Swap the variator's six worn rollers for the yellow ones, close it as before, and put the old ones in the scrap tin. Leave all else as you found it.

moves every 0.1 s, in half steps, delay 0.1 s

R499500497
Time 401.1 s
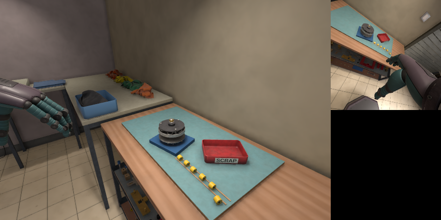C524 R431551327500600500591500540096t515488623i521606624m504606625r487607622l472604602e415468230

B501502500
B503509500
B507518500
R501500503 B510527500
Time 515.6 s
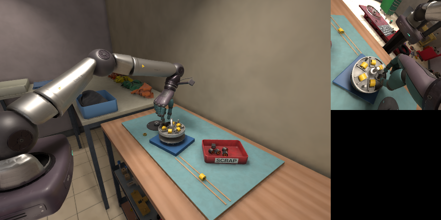C524 R499597431500600500437500422012t515528624i515566626m506543574r490540566l478540559e442527408

hold
hold
hold
R501514496
R501526496
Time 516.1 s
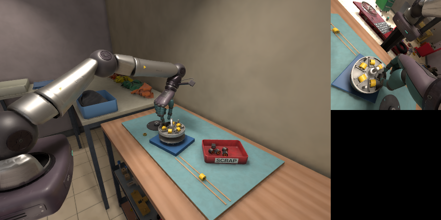C524 R499597431500600499434500425012t515528624i515566626m506543574r490540566l478540559e443527407

R501536496
R501534496
R499524497
hold
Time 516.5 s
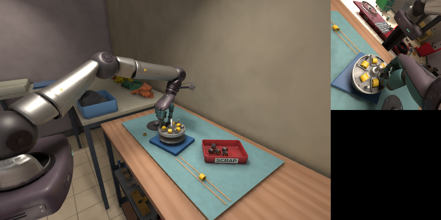C524 R499602430500600499434500425012t515528624i515566626m506543574r490540566l478540559e444529408

hold
Rt500504500i501493500
hold
Rt500504500i501493499
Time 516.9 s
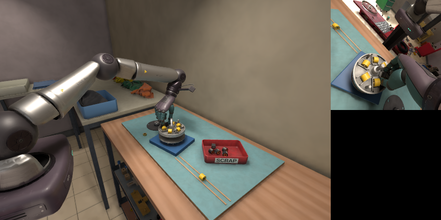C524 R499604431500600499434500425010t515529624i515565626m506543574r490540566l478540559e444530408

Rt500504500i500499499
Rt499500500i501496499
Rt500505499i501491498m500500499r500500499l501500499
Rt501510497i502485496m500500497r500500497l501500497
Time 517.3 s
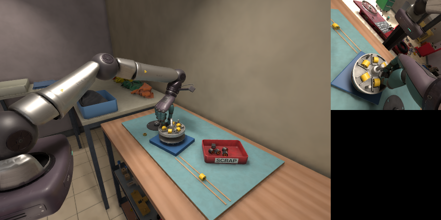C524 R499604431500600499434500425006t515532625i516562626m506544574r490540566l478540559e444530408

Rt502514495i503484494
R499496497m500500497r500500497
R499478497t501515496i502485495m500500497r500500497l501500498
R499454497m500500497l501501498
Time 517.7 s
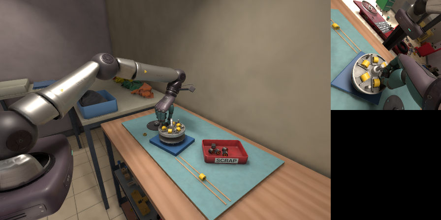C524 R499604430500600499434500425004t515532624i517559625m506544571r490540563l479540557e444530408

R502424497500496500500m500500497r500500497l500501498
R507408493500490500500t502514495m500500497r500500497l500500498e515446469
R533416483500478500500e540448454
R559438472501466498500m500500497r500501497l500501498e556460451
